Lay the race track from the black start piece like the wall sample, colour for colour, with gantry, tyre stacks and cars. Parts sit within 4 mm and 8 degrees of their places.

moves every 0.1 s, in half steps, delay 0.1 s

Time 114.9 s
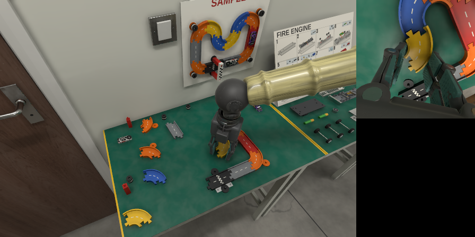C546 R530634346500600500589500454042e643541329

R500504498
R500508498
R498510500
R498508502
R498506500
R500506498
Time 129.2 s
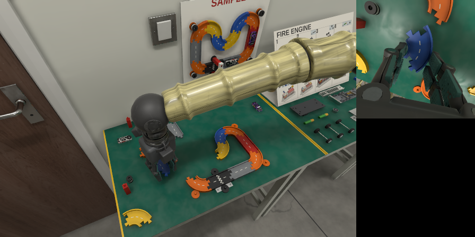C546 R483627327500600500587500550042e601546341

R534494519500576498500e531472486
R532496520502576498500e529474486
R530498520502576500500e527474486
R530498520500576500500e525470484
R532500520500576500500e525472484
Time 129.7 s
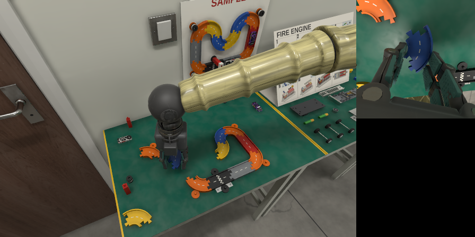C546 R492626333500600500598500481042e609538337

R529500518500574500500e525474484
R529500518500574500500e523476484
R532500520500576498500e521474482
R532498520502576498500e521472480
R532498520502576500500e521472480
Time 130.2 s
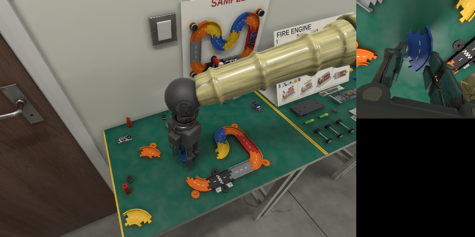C546 R501626338500600500563500422042e615531333

R534500519500576500500e521472480
R534502521500576500500e519472480
R534504521500576498500e517474481
R534508521500574498500e515476481
R536518521502574498500e513480483
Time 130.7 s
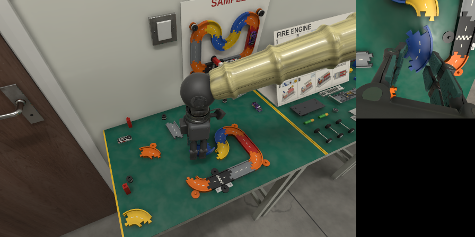C546 R510627343500600500497500400042e620524327

R528530518502564500500
R515538511500548500500
R506528506500528500500
hold
hold
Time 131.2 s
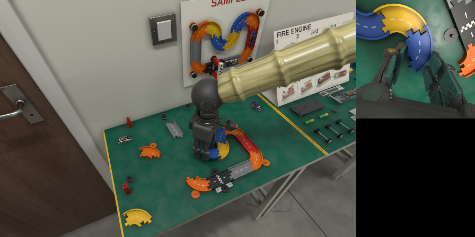C546 R515634347500600500454500411042e620523326

hold
R498504500500502498500
R498508498500504498500
R500508500
R502506500
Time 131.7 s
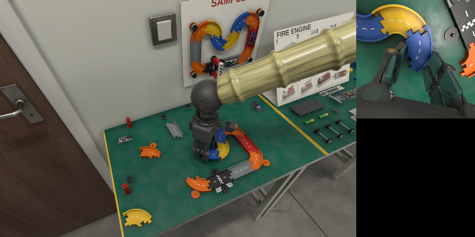C546 R515635347501600500453501412042e619523326

R502506500
R500506500
hold
hold
hold
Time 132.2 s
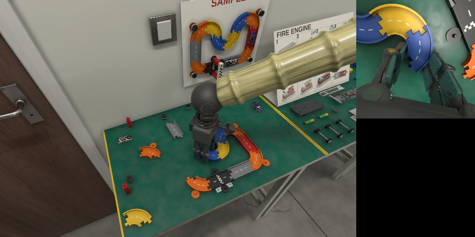C546 R515637347501600500453501412042e619523327

R500504500
R500508500
hold
R500502498502500500510
R500500498502500500509
hold
